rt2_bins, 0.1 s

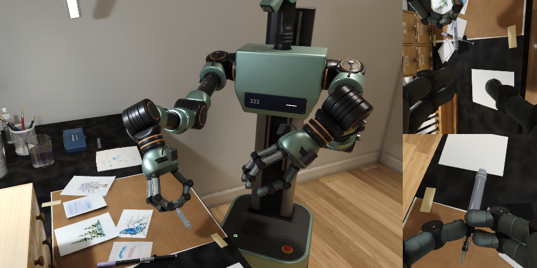R 757 -107 99, 32 53 -78, 89 -45 5, 1, tips 0 -11 130, 12 4 129, -12 9 131. L 731 68 189, 34 -63 -69, -47 53 -71, 32, tips 0 25 146, 12 -24 147, -12 -24 147. Camera 1315 173 568, -85 -33 -41, -36 93 0

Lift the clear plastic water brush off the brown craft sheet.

0 122 145 136 141 144 118 255 128 128 128 128 128 128 128 128 128 131 122 122 128 128 128 189 128 128 128 128 128 128 128 128 128
